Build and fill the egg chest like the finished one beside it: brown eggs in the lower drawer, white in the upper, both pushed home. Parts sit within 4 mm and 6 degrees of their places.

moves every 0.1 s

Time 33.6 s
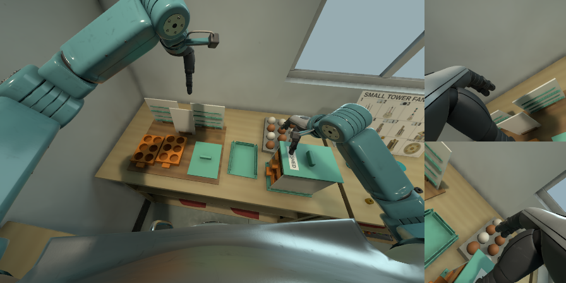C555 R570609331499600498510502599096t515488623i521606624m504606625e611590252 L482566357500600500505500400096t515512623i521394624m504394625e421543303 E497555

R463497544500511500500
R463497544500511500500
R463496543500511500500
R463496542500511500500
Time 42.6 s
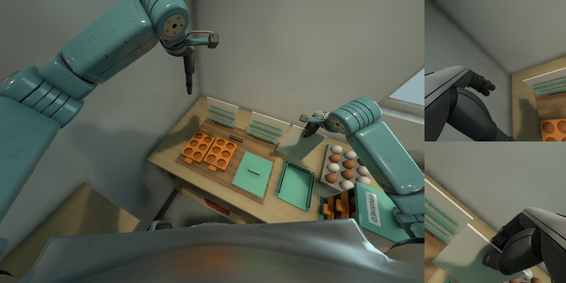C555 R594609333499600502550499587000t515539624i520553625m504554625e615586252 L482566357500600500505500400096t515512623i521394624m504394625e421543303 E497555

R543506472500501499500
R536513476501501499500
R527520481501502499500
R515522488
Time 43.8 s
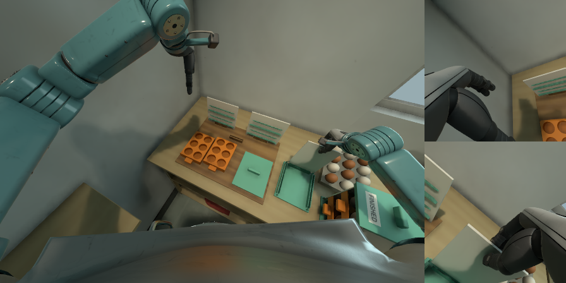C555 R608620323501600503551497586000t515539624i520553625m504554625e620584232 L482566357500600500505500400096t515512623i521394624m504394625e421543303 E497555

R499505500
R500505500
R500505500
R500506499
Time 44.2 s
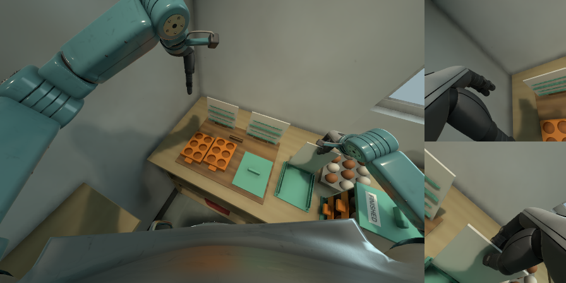C555 R608623323501600503551497586000t515539624i520553625m504554625e619585231 L482566357500600500505500400096t515512623i521394624m504394625e421543303 E497555

R500506500
R500505500
R500504500
R500505500
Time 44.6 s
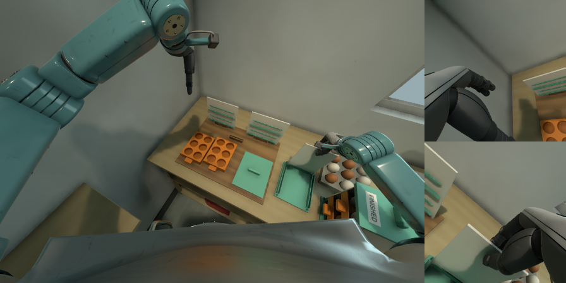C555 R608625323501600503551497586000t515539624i520553625m504554625e618585231 L482566357500600500505500400096t515512623i521394624m504394625e421543303 E497555

R500505500
R500503500
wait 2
Rt500505499i500496499m500499500
R500500500t501500500i500500501m500499500
Rt500499500i500501500m500501500
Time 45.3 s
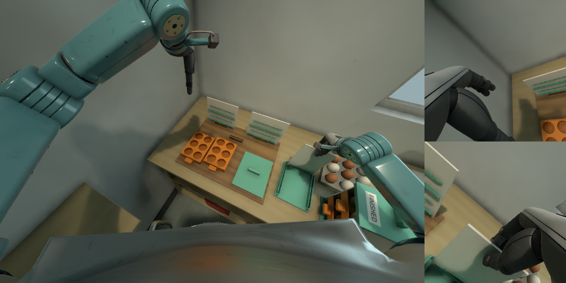C555 R608626323501600503551497586001t515538624i521554626m503555625e618586231 L482566357500600500505500400096t515512623i521394624m504394625e422543303 E497555

R500500501t500498499i500501499m500502499
Rt500498500i500503500m500503500
R500497500t500497500i500503500m500503500
R500487500t500492500i500510499m500508500
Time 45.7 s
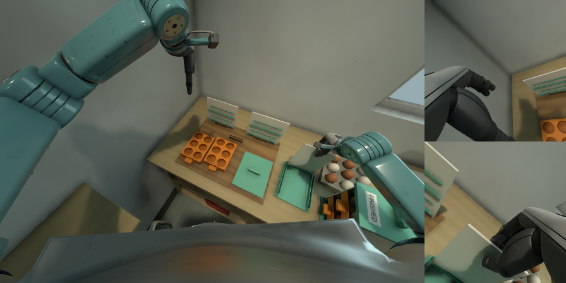C555 R608625323501600503551497586006t515536624i521556626m503557625e618586231 L482566357500600500505500400096t515512623i521394624m504394625e421543303 E497555

R499476500t500491500i500510499m500509500
R498471503
R495471506e508490515
R486475517500499499500
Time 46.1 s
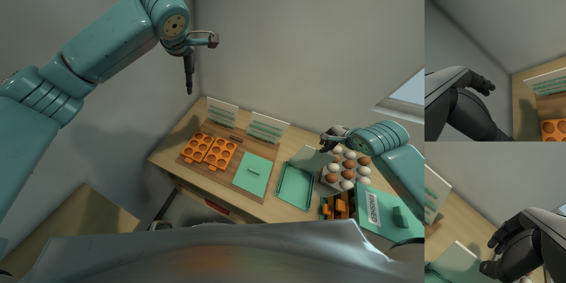C555 R608616324501600503551497586023t515527624i521566625m503566625e621582235 L482566357500600500505500400096t515512623i521394624m504394625e421543303 E497555

R476481528500498500500m501501500
R469487537501498500500
R465493540
R463496541501499500500
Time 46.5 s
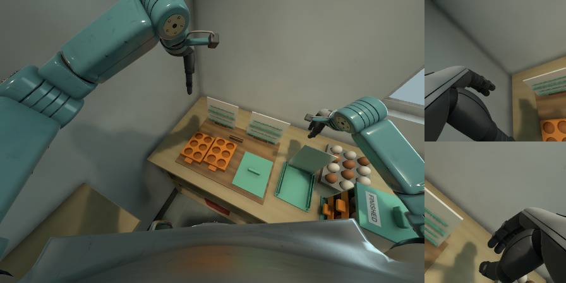C555 R595609338502600503549496587025t515527624i521566625m504567625e616584254 L482566357500600500505500400096t515512623i521394624m504394625e421543303 E497555

R463498542501498500500t500499500i500502500m500501500
R463500542501498500500
R463503542501498500500
R464508540
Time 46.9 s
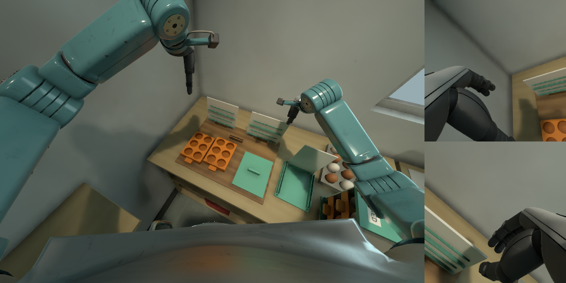C555 R580609356502600504547496588027t515526624i521568625m504568625e602588273 L482566357500600500505500400096t515512623i521394624m504394625e421543303 E497555

R467512536500499500500
R477517525
R487519514501499500500
R495514505
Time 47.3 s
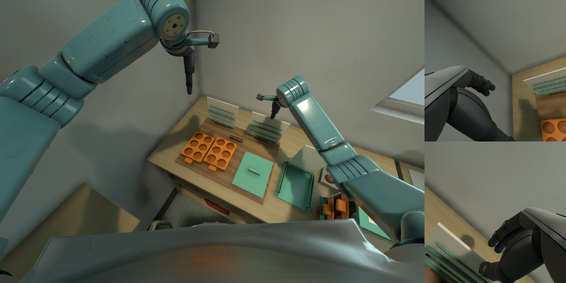C555 R570615368502600503546496589027t515526624i521568625m504568625e591588282 L482566357500600500505500400096t515512623i521394624m504394625e422543302 E497555

hold
R500501500
hold
hold
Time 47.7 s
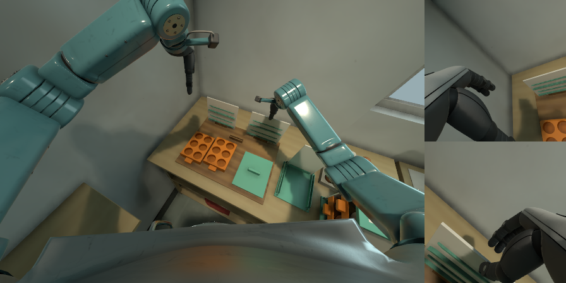C555 R569616368502600504546496589027t515526624i521568625m504568625e590589282 L482566357500600500505500400096t515512623i521394624m504394625e421543303 E497555

R501510500
R500520500
R499524500
R500521500
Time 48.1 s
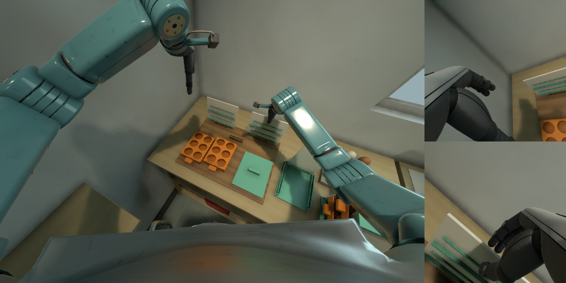C555 R569624368502600504546496589027t515526624i521568625m504568625e589591280 L482566357500600500505500400096t515512623i521394624m504394625e421543303 E497555

R500513500
hold
hold
Rt500503500i500499500m500498500
Rt500505500i500496500m500495500
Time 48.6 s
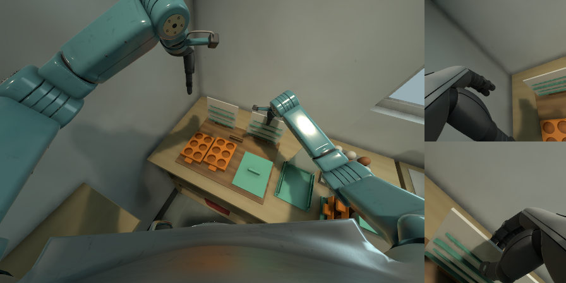C555 R569626368502600504546496589025t515527624i521568625m504567625e589592279 L482566357500600500505500400096t515512623i521394624m504394625e421543303 E497555

hold
Rt500504500i500496500m500495500
Rt500504500i500496500m500495500
Rt500504500i500496500m500495500
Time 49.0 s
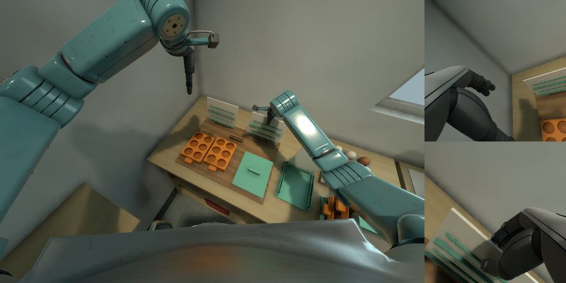C555 R569626368502600504546496589015t515532624i521563625m504561625e589592279 L482566357500600500505500400096t515512623i521394624m504394625e421543303 E497555

Rt500504500i500496500m500495500
Rt500504500i500496500m500495500
Rt500504500i500496500m500495500
Rt500504500i500496500m500495500
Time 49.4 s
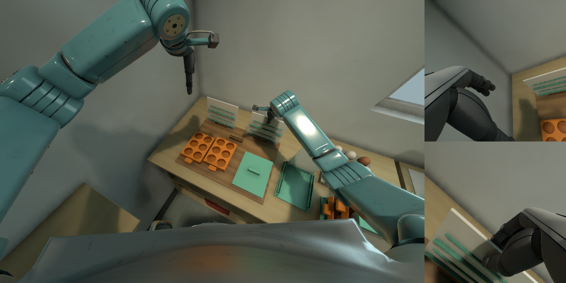C555 R569626368502600504546496589005t515536624i521558625m504555625e589592279 L482566357500600500505500400096t515512623i521394624m504394625e421543303 E497555

Rt500501500i500496500m500499500
Rt500499500i500496500
Ri500495500
Rt500503499i500499500m500498499
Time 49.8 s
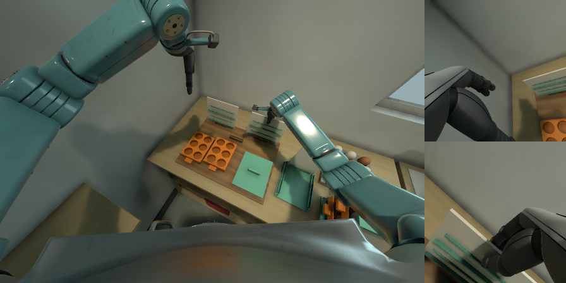C555 R569626368502600504546495589003t515535625i521553626m504554626e589592279 L482566357500600500505500400096t515512623i521394624m504394625e421543303 E497555

Rt501508498i500499499m500497499
Rt501512497i500497498m500496499
R500499500t501512496i500495497m500496498
R500492500i500494498
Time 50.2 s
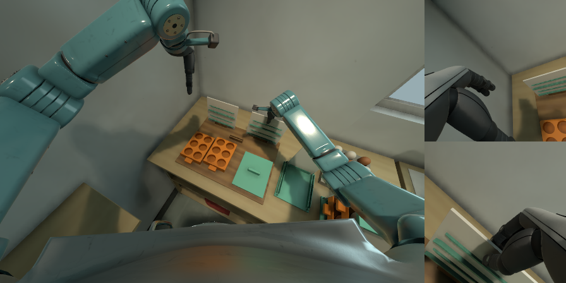C555 R569626368502600504546496589001t515538624i521554625m504554626e589592279 L482566357500600500505500400096t515512623i521394624m504394625e421543303 E497555

R500484500m500495498
R500481500t501510497m500495498
R500483500
R500489500
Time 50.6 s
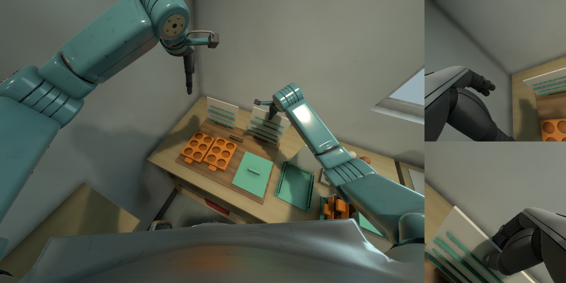C555 R569620368502600504546495589001t515538624i521554625m504553626e590590281 L482566357500600500505500400096t515512623i521394624m504394625e421543303 E497555

hold
hold
hold
R501496498500495500500
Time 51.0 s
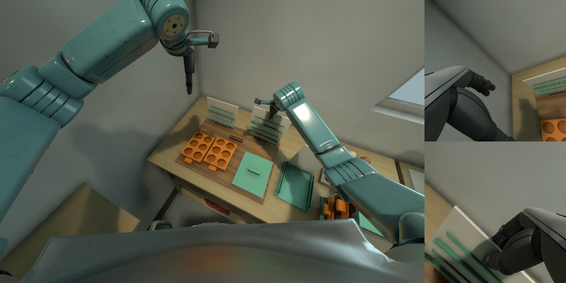C555 R569619368502600504545496589001t515538624i521554625m504553626e590590281 L482566357500600500505500400096t515512623i521394624m504394625e421543302 E497555

R501493495501490499500
R503493490501485499500e522496488
R504496486501482500500
R505498482501479500500
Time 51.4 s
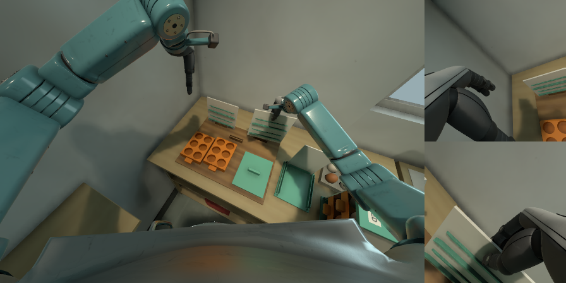C555 R570616363502600506523494597001t516538624i521554625m504553626e598589276 L482566357500600500505500400096t515512623i521394624m504394625e421543302 E497555

R506501478501478500500
R508502473500477500500
R509501471500476500500
R509500471500477500500
